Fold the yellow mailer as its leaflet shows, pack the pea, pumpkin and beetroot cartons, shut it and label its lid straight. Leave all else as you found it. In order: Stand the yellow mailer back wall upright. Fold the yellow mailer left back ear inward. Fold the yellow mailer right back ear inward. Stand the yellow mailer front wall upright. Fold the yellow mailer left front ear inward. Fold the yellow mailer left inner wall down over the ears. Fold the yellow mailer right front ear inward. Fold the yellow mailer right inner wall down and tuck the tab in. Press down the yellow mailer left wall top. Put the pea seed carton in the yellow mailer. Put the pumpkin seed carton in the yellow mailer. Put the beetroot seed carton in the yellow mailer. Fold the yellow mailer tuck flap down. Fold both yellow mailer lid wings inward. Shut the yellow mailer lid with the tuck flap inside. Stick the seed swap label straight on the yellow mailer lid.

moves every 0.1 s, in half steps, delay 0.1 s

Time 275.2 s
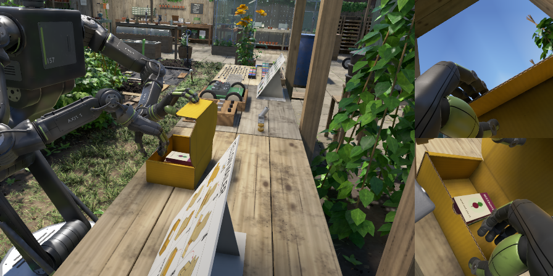C521 R463604484510599504593489535032t515523624i521571625m504570625r488571622l472573609e376580430 L492574507592515463486599506032t515476625i521430625m504430625r488430621l472427609e446562596

R504444444523520503500 L460460513513500534500e509466536
R503450434527522505500 L457458510515500533500m500500501
R505456429527524505500 L466466507510498534500i500500501
R512458428525526504500 L477476508505496534500m500499500
R520456428523528503500 L487486510502492534500i500499500
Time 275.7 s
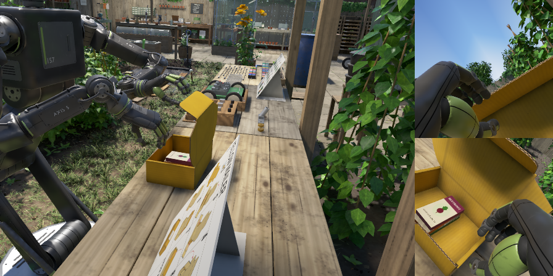C521 R465590468509597524598488513032t515523624i521571625m504570625r488571622l472573609e373575423 L483566510581548468454588516031t515476625i521430626m504430626r487429621l472427609e447555604

R532454429518530505500 L493492510498488535500e509490486
R540446438517530506500 L494494508498486535500
R547436448518530505500 L495494510498486535500
R555438462521530505500 L495494510498488535500
R561452478523528503500 L495496510498488535500
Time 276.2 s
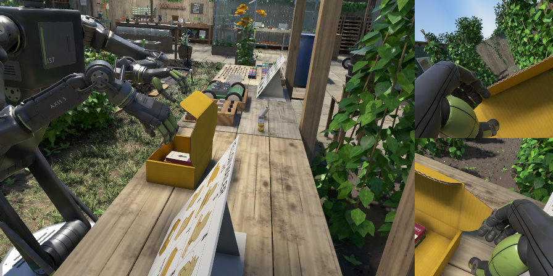C521 R476576451514591539598493483032t515523624i521571625m504570625r488571622l472573609e378570420 L481565512564572475427568508032t515476625i521430625m504430625r487429621l472427609e449553602

R571464491524526502500 L500494517496488534500
R576476499525524501500 L505494528493488534500e503488509
R554486504518516499500 L507494540491488534500e498486524
R521494505 L507492545488488534500e493490531
R503496503501502499500 L507492545488486534500e493492534
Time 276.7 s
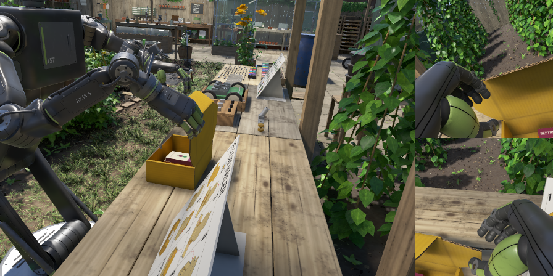C521 R493569450521582553593500463032t515523624i521571625m504570625r488571622l472573609e393566426 L481565519540588476409541495032t515476625i521430625m504429625r487429621l472427609e450551603

L507492545489488532500
L514492544488490531500
L524496543488492531500
L553500535486504526500
L584504528482518522500
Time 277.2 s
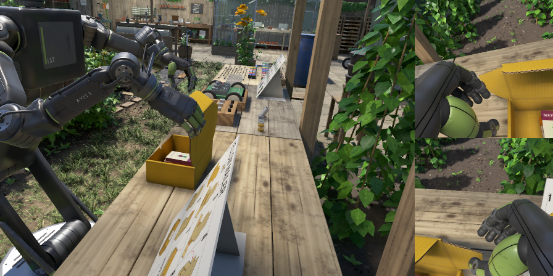C521 R493569450521582553593500463032t515523624i521571625m504570625r488571622l472573609e393566427 L485564531515593468402510484032t515476625i521430625m504429625r487429621l472427609e447549613

L601506526480524516500
L601508523478524512500
L590516520476524504500
L577522518472524496500
L549518514480516494500
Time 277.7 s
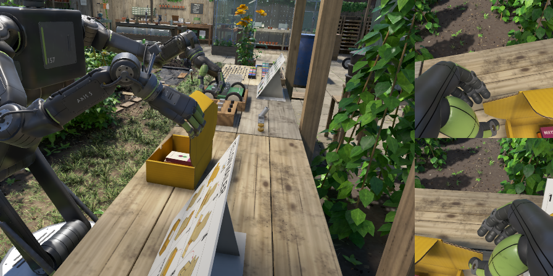C521 R493569450521582553593500463032t515523624i521571625m504570625r488571622l472573609e393566427 L510567536495585448400497505032t515476625i521430625m504429625r487429621l472427609e443549620

L520508506492506494500
hold
R496498498
hold
hold
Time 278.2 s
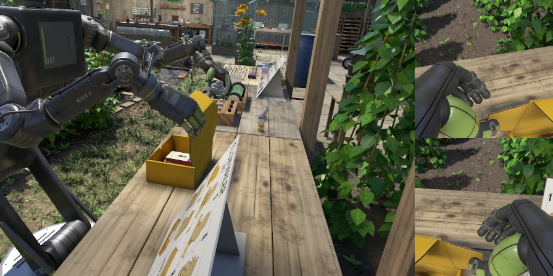C521 R493569450521582553593500463032t515523624i521571625m504570625r488571622l472573609e393566427 L515569537494582443400500510032t515476625i521430625m504429625r487429621l472427609e442551621

hold
L496500498
hold
hold
R502514511t500502500i500499500m500498500r500497500l500498500 L496514487t500497500i500502500m500502500r500502500l500503500
R506532521t500504500i500496500m500496500r500495500l500495500 L495532474t500494500i500504500m500505500r500505500l500505500e503510486
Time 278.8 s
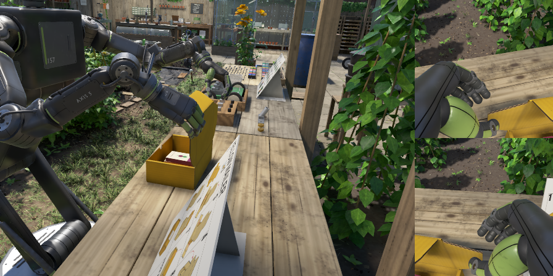C521 R493569450521582553593500463032t515523624i521571625m504570625r488571622l472573609e393566427 L515569537494582443401500510032t515476625i521430625m504429625r487429621l472427609e442551621

R509540527t500504500m500496500r500495500 L494540470i500504500l500505500
R508538526t500504500i500496500m500495500r500495500l500495500 L495536472t500495500i500504500m500505500r500505500l500505500
R504528519t500504500i500496500m500496500r500495500l500494500 L495526480t500495500i500504500m500505500r500505500l500505500
R501514510t500504500i500496500m500495500r500495500l500494500 L496514490t500495500i500504500m500505500r500505500l500505500
Rt500504500i500496500m500495500r500495500l500494500 L496504496t500495500i500505500m500505500r500505500l500505500
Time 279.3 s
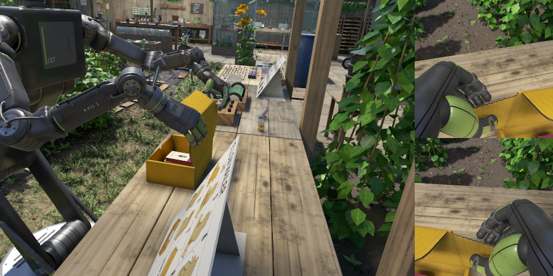C521 R495579456521582553593500463021t515529624i521565625m504564625r488564622l472566609e393571431 L514578530494582443401500510019t515469625i521435625m504436625r487436621l472434609e442555617

Rt500504500i500496500m500495500r500495500l500494500 Lt500495500i500505500m500505500r500505500l500505500
Rt500504500i500496500m500495500r500495500l501494500 Lt500495500i500505500m500505500r500505500l500505500
Rt500504500i500496500m500495500r500494500l501494500 Lt500495500i500505500m500505500r500505500l500505500
Rt500504500i500495500m500495500r500494500l500494500 Lt499494500i500505500m500505500r500505500l500505500
Rt500504500i500495500m500495500r500495500 Lt500499499i500505500m500505500r501500500l500505500
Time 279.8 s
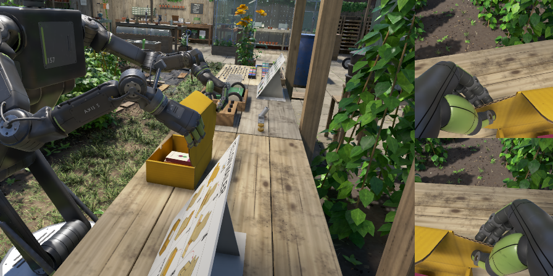C521 R496579456521582553593500463008t515535624i521559625m504556625r488556622l473557610e393571431 L514579530494582443401500510004t515462625i521443625m504444625r487443622l472442609e442555616

Ri500495500m500496500r500500499 Li500505500m500501500
Rt500499500i500495500 Lt500493498i500501499m500501499r500502499l500504500
Rt500503499i500499500m500499500r500498499l500498500 Lt501488497i500502498m500502498r500502499
Rt500508498i500498499m500498499r500499500 Lt501484496i500504498m501504498
Rt501513496i500497498m501497498 Lt501486495
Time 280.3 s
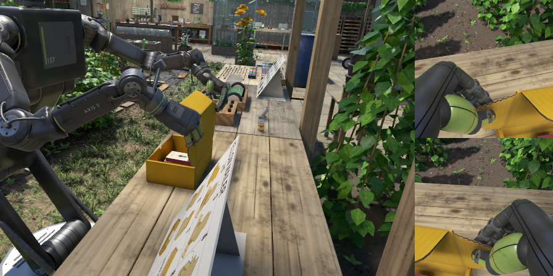C521 R496579456521582553593500463002t515536625i521552626m504553626r487554621l472552610e393571431 L513579529494582443401500510000t515461625i521447625m504445626r487444622l472448609e442555616

R496498501m501496498r500498499 L499496501i500505498r500502499
Rt501512496i500495498m501495497l501499500 Lt501488496
Rm500494497
hold
Rt501511497r501498499
R494498500500506500500 L496496501499492501500
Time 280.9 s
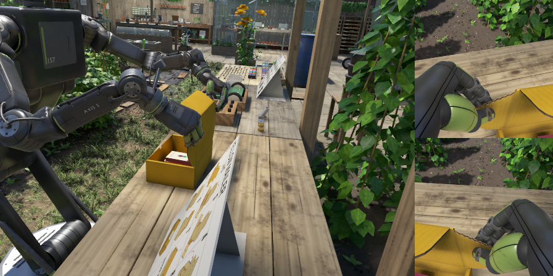C521 R495579457521582553593500463000t515539624i521552625m504553625r487554622l473550610e393571431 L514579530494582443401500510000t515460625i521446625m505445626r487444622l472449609e442555616

R490498501500518500500 L490496501499480501500
R487498504500528500500 L484498501500472500500
R486498505500530500500 L483498502500470500500
R484500507500530500500 L484498501500470500500m500506497r501503499
R484500507500530500500 L483498500500470500500
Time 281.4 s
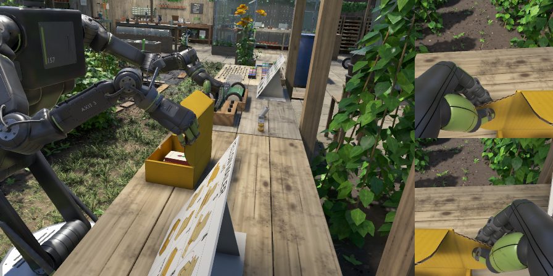C521 R494579457530582549585500448000t515538625i521552625m504553626r488554622l473550610e390574433 L512579530504582443400500492000t515460625i521446625m505445626r487443622l472449609e440557616

R486500508500532500500 L482498498500470500500
R486502511500530500500 L480498497499470499500
R484502512500530497500i499497499 L479500495497470497500
R483502514500530497500 L478500494500470497500
R481502518500530497500 L476500489500470497500e505516468
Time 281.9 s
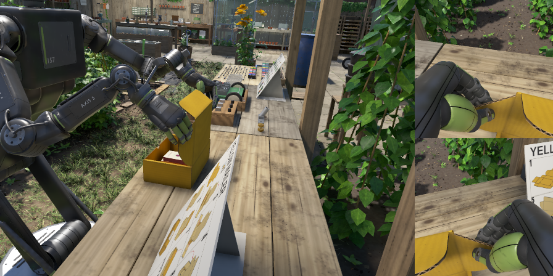C521 R491579459544581538567498426000t515538625i521552625m504553626r488555622l473550610e389579439 L508579530522581446406501465000t515460625i521447625m504445626r488442622l472449609e439562613

R482504522502530496500 L474502486497470497500e504516466
R482506528500530494500 L471502484496470496500
R481506532500528494500 L467504479496472493500
R479512539500524489500i500494497 L463508475496476490500
R476516547498518483500e479524525 L456514468493482484500
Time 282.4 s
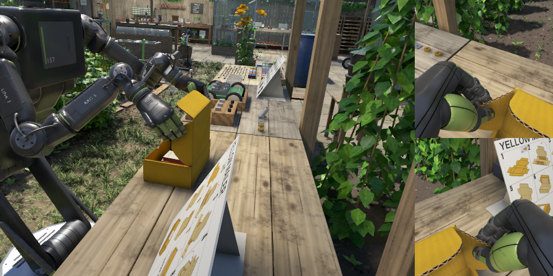C521 R486579463557579523543495410000t516540624i521554625m504553625r488552621l473550610e389585449 L502579528540578453420505440000t515459625i521445625m504445625r488445621l472449609e439568604

R470524544496510479500e464522506 L454520472494490479500
R468530533495500474500t498509496i499492497m500498499r500501500e445526494 L457526480495500474500t501490496m500503499r500499500
R467534526492492474500e431526488 L461532490495506472500
R468538522489490474500e427522484 L462536497495510472500
R473542518489488474500t495508497i500490497 L465538498497512473500t497489496m500500499
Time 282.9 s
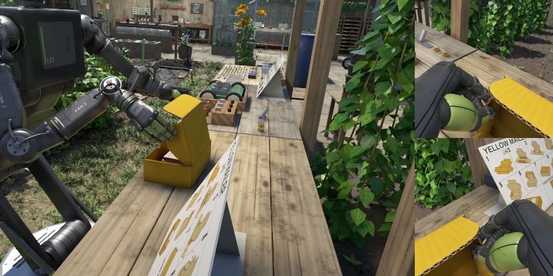C521 R479583471575564514532483407000t519540624i520558626m504551625r488552621l473550610e377591450 L492583524561564453429518432000t519459625i521441626m504448624r488445621l472449609e433576602

R473546515491486476500 L468542498498514474500
R476548515491486476500 L470544498499514473500
R481548512488488476500 L476546498499512473500t496490497m500501500e475508523
R484552507487488477500 L480548502501514475500
R483552500487486477500 L484548509502514473500
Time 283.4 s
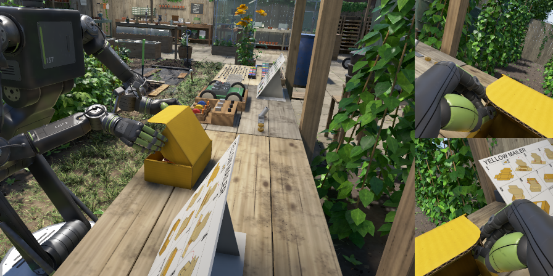C521 R471592473588545515532465412000t518540624i521559626m504551625r488553621l473550610e359594446 L485592526572545446431535437000t518459625i521439627m504448624r488445621l472449609e424580610

R485544495488486484500t495508497m500499500r500501500 L487540510503512480500
R493528496t494509497m500498500 L493522504503508492500
hold
R499510496
Rt492511496 Lt495489496
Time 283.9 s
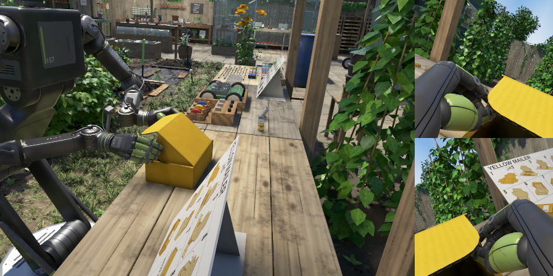C521 R469598473592534518533455417001t519537625i521559626m504549624r488554621l473550610e353594444 L482599528574534441433545441001t518460625i521440627m504449624r488445621l472449609e420581614

Lt498494498i500506498
Lt500499500i500499500
Lt500502500i500497500m500498500r500498500l500498500
L500502500t499504500i500496500m500495500r500495500l500495500
Lt498511499i500491499m500489501r500490500l500487500
Lt497525498i499481499m500478501r500479501l500476500
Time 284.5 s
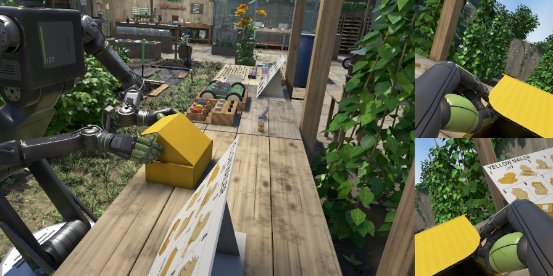C521 R469598473592534518533455417001t518538625i521559626m504549624r488554621l473550610e353594444 L482599528573535441432545442009t519464626i522436626m504445624r488442621l472446609e420581614

L500498500501500499500t497523498i499486499l500479500
Lt498513499i500493500m500486501
R500506500499498501500 Lt499502500l500494500
Lt499497500i500501500
Lm500499500l500498500
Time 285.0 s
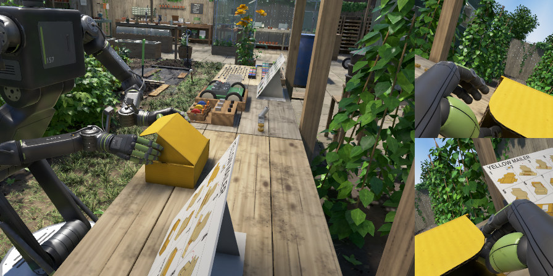C521 R469599472592534518532454417001t517538625i521558626m504549625r488554621l473550610e353594444 L482599528573535441432546443049t515486624i521422626m504423626r488422622l472421609e420581614

hold
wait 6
L489496502
L470492506
L457490516
L455488526e486494529
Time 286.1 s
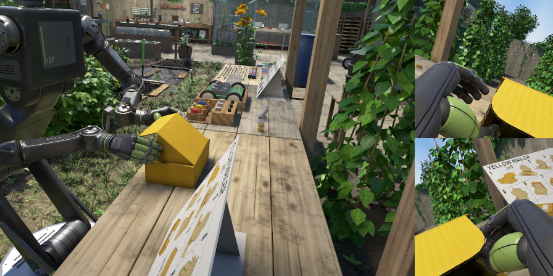C521 R469599472592534518533455417001t517538625i521558626m504549625r488554621l473550610e353594444 L478598529573535441432546443046t515484624i521422626m504423626r488422622l472420609e419581615

L466484543e489480544
L485482566e487464562
L500466561504498496500e493462556
L508440531510496488500e508472529
L511420500518494481500e520486501
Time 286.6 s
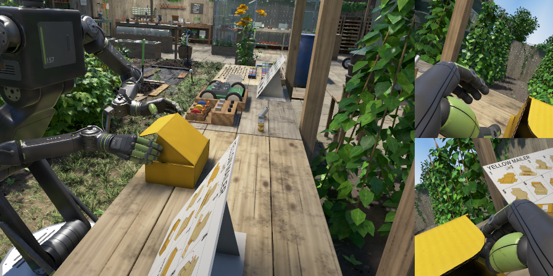C521 R469599472592534518532454417001t517538625i521559626m504549625r488554621l473550610e353594444 L473590542575534444435550443046t515484624i521422626m504423626r488422622l472420609e417573628

L512414478523494478500e527496482
L510426463527498480500
L504450455530500485500
L500468450534502490500
L500474448536504491500
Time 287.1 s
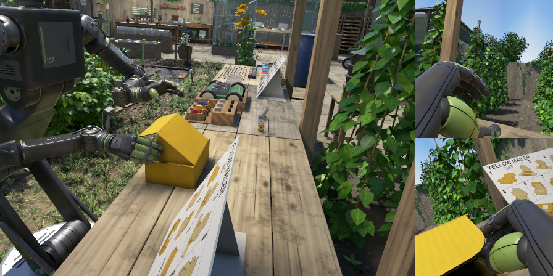C521 R469599472592534518533454417001t517538625i521558626m504549625r488554621l473550610e353594444 L476574535581535453445571457046t515484624i521422626m504423626r488422622l472420609e422573623

L497476448534506493500
L492484447534506495500e531498460
L485494443535506500500e530500456
L478502441535506502500e523506451
L475506441535508505500e520506448
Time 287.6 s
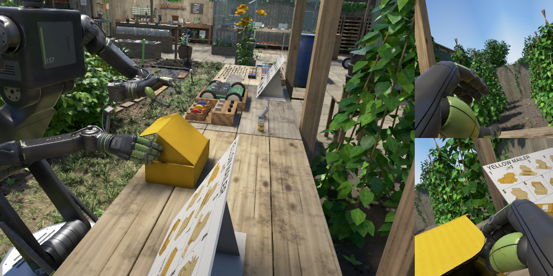C521 R469599472592534518533455417001t517538625i521558626m504549625r488554621l473550610e353594444 L474571520581546462446583485046t515484624i521422626m504423626r488422622l472420609e430574612

L475508441535508508500e519506444
L475508441535506508500e517506440
Ri500488496r500501500 L473508440535508505500e517502434
L479504454527506505500
L488500478514504503500
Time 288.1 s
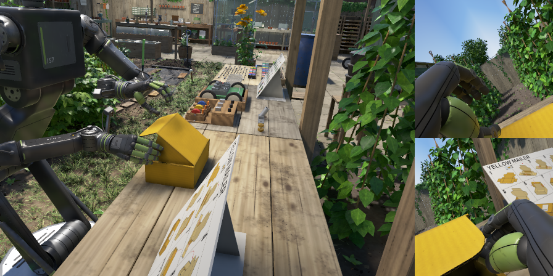C521 R469599472592534518533455417001t517538625i521558626m504549624r488554621l473550610e353594444 L467574504575561475441579518046t515484624i521422626m504423626r488422622l472420609e436576593

Lr499500500
hold
hold
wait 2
L500500503
hold
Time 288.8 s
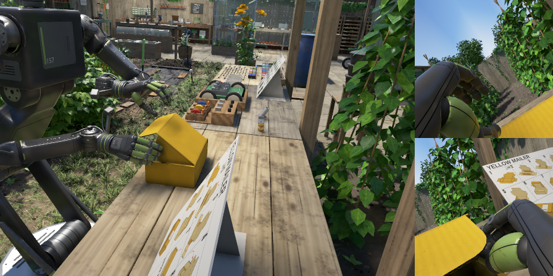C521 R469599472592534518533455417000t517538625i522558626m504549624r488555621l473550610e353594444 L466574503575562476441578519046t515484624i521422626m504423626r487422622l472420609e436576593

hold
hold
R499498501500500500500
hold
hold
L499498501
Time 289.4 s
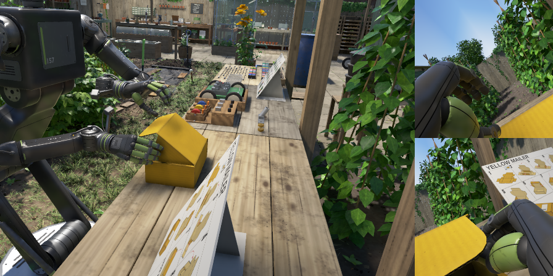C521 R469599472593533517532455417000t517538625i521558626m504548624r488555621l473550610e353594444 L467574503575562476441578519046t515484624i521422626m504423626r487422622l472420609e436576593

Rt495509497i499490497
Rt498504499i500495499 L497506500500496500500
Rt500499500i500501500m500501500 L494516497500492500500
Rt500498500i500503500m500503500r500503500l500503500 L492522494500490500500
Rt499496499i500505499m500505500r500505500l499505500 L490522495499490499500
Rt498487499i500512499m500512500r500509500l500521501 L492520497499492499500
